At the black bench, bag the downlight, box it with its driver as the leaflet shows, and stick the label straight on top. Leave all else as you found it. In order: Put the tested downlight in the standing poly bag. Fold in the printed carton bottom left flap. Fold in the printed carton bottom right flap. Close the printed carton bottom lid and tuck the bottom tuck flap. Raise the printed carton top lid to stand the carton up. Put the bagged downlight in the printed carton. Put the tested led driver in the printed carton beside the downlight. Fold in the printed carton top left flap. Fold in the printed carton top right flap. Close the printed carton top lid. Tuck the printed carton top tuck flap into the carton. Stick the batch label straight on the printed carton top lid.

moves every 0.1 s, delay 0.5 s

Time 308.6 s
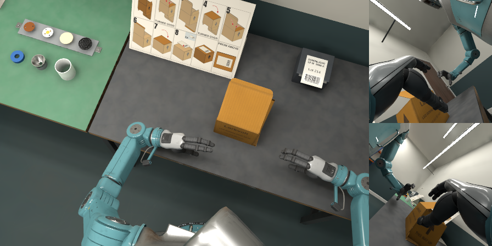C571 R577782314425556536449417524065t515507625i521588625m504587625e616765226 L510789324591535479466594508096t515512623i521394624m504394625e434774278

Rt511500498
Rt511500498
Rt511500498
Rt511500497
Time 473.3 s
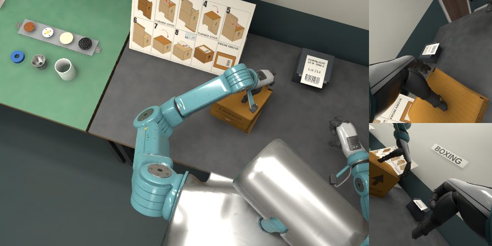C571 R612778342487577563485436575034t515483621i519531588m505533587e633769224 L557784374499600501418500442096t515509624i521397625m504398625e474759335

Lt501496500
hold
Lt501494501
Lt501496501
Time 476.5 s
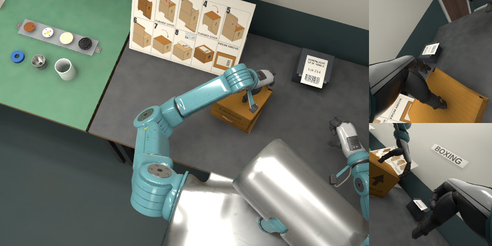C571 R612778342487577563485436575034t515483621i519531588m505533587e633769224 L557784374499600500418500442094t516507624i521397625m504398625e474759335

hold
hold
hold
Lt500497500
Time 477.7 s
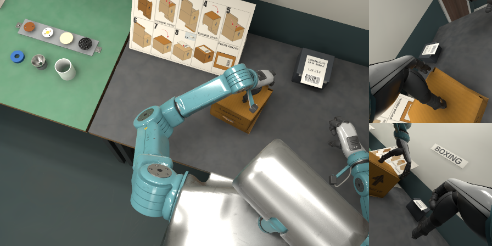C571 R612778342487576563485436575034t515483621i519531588m505533587e633769224 L557784374499600500418499442093t515506623i521397625m504398625e474759335

L500479500
L501469501
L501466500t499503501
L500463500t500504501
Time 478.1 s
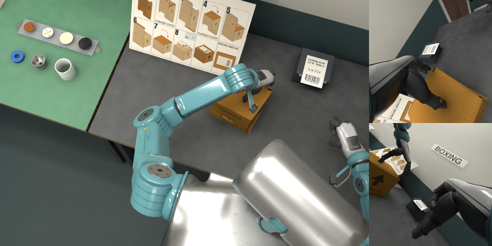C571 R612778342487576563485436575034t515483621i519531588m505533587e633769224 L557784374499600500418499442093t515506623i521397625m504398625e474759335

L498462501t500504500
L491466505498499498500
L481472509495498495500
L467481516492497492500
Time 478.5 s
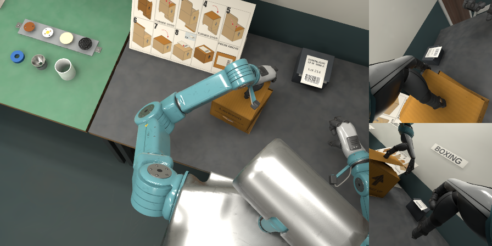C571 R612778342487577563485436575034t515483621i519531588m505533587e633769224 L557772374500600501418500442092t515505624i521397625m504398625e475755339

L456487521490496490500
L452493523488495489500
L452496523488495489500
L454503521488495489500
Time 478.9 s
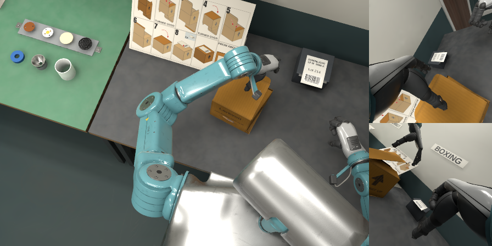C571 R612778342487576563485436575034t515483621i519531588m505533587e633769224 L555759375502600499419501441095t515508624i521397625m504398625e476750342

L456511519488495488500
L459521516488495489500
L462529514488495489500
L469536510488495489500
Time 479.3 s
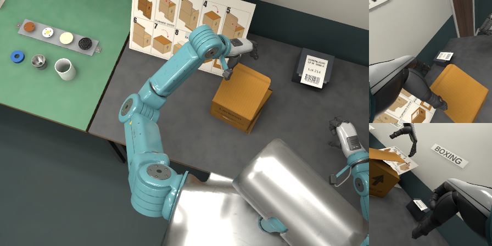C571 R612778342487576563485436575034t515483621i519531588m505533587e633769224 L535754384519597483424504436096t515509624i521397625m504398625e461749340

L476540506489495489500
L487541501489495489500
L498540496489495489500
L512540491488496489500
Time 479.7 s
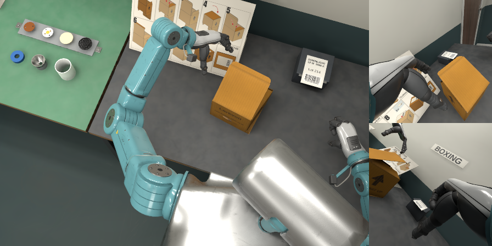C571 R612778342487577563485436575034t515483621i519531588m505533587e633769224 L518761391537587468429504430096t515509624i521397625m504398625e451752334

L521539487489496489500
L523534486490496490500
L520527488492496493500
L516520491494497495500
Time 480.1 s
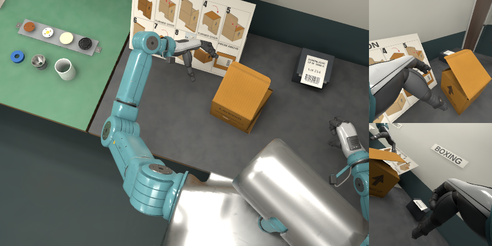C571 R612778342487577563485436575034t515483621i519531588m505533587e633769224 L512778391553573458435504424096t515509624i521397625m504398625e451759327

L511514493496498496500
L507509496
L503504498499500499500
hold
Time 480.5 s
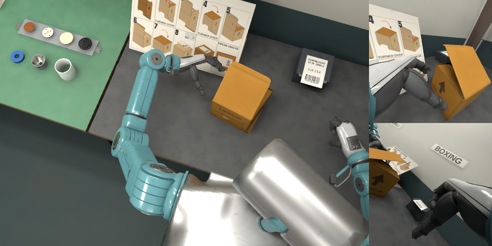C571 R612778342487577563485436575034t515483621i519531588m505533587e633769224 L521791385565558451440501420096t515509624i521397625m504398625e457766321

L500500500
hold
hold
hold
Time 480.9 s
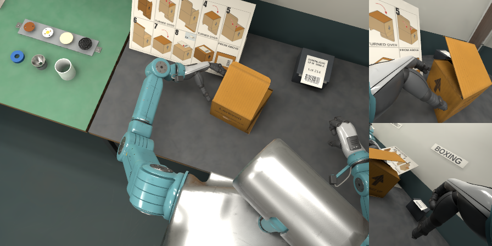C571 R612778342487577563485436575034t515483621i519531588m505533587e633769224 L525795383568553450441500419096t515509624i521397625m504398625e460768319

Lt500501500i500498499m500499500
Lt500508497i500490496m500494498
Lt498517492i500483491m500484492
Lt499523487i500475484m500480489
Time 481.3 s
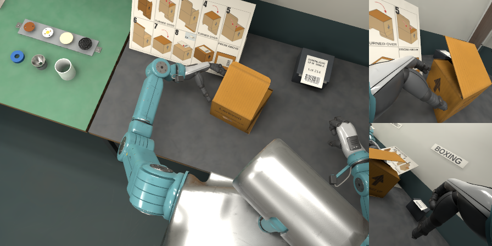C571 R612778342487577563485436575034t515483621i519531588m505533587e633769224 L525796383568553450441500419096t515509624i521397625m504398625e460768319

Lt499520486i500480486m500481488
Li500487489
Lt501506494i500494493m500491493
Lt501502497
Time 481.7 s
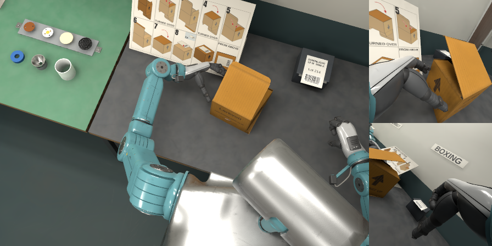C571 R612778342487577563485436575034t515483621i519531588m505533587e633769224 L525795383568553450441500419096t515516622i521391623m504392623e460768319

Lt501501498
hold
hold
hold
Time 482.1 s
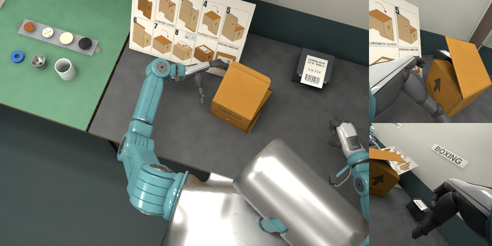C571 R612778342487577563485436575034t515483621i519531588m505533587e633769224 L525795383568553450441500419096t514535608i521371609m504373611e460768319

hold
hold
hold
hold
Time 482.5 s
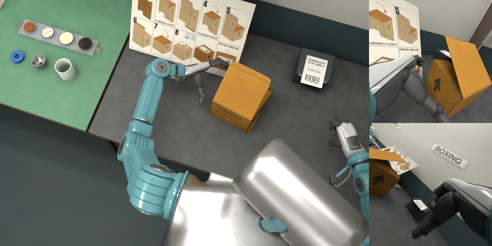C571 R612778342487577563485436575034t515483621i519531588m505533587e633769224 L525795383568553450441500419096t515536606i521371607m504370608e460768319

hold
hold
hold
hold
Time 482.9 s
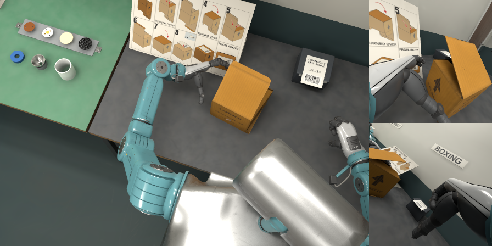C571 R612778342487577563485436575034t515483621i519531588m505533587e633769224 L525795383568553450441500419096t515536606i521370607m504370608e460768319

hold
hold
hold
hold
